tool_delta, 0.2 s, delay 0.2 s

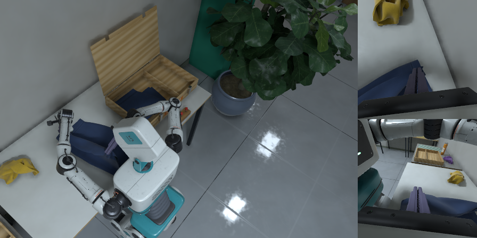R -206 1514 789, -51 54 -67, -80 0 60, 3. L -517 1601 956, -32 93 15, -57 -32 75, 4. Base. Camera 2528, 11 82 57, 99 -13 0

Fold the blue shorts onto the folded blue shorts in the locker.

R439502478501498500497 L477500521497496495498 B500500500
